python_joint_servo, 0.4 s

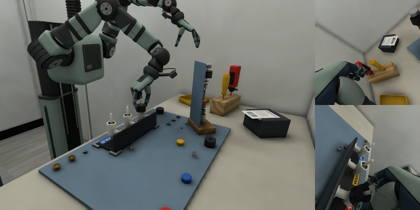R joints 130 -11 23 85 70 -63 96, 453 -187 103, 0 1 -100, -64 -77 -1, 18, tips 9 18 104, 15 61 105, 5 38 53, -8 36 47. L joints 159 4 27 87 30 -34 -6, 572 115 318, 0 0 -100, -100 0 0, 81, tips 13 10 103, 18 -89 104, 3 -89 105, -11 -90 102. Torso joints 650. Base. Camera 691 -817 352, -25 91 -34, 96 27 2
right.servo_j([2.270, -0.186, 0.406, 1.492, 1.224, -1.105, 1.677])
right.gripper.move(0.018)
right.move_thumb(0.009, 0.018, 0.104)
right.move_index(0.015, 0.061, 0.105)
right.move_middle(0.005, 0.038, 0.053)
right.move_ring(-0.008, 0.036, 0.047)
left.servo_j([2.767, 0.068, 0.469, 1.519, 0.527, -0.593, -0.109])
left.gripper.move(0.081)
left.move_thumb(0.013, 0.010, 0.103)
left.move_index(0.018, -0.089, 0.104)
left.move_middle(0.003, -0.089, 0.105)
left.move_ring(-0.011, -0.090, 0.102)
torso.move(0.650)
base.move(0.000, 0.000, 0.000)

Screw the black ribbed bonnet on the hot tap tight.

right.servo_j([2.258, -0.192, 0.394, 1.465, 1.235, -1.135, 1.684])
right.gripper.move(0.003)
right.move_thumb(0.019, 0.038, 0.099)
right.move_index(0.015, 0.039, 0.099)
right.move_middle(0.005, 0.038, 0.052)
right.move_ring(-0.009, 0.036, 0.048)
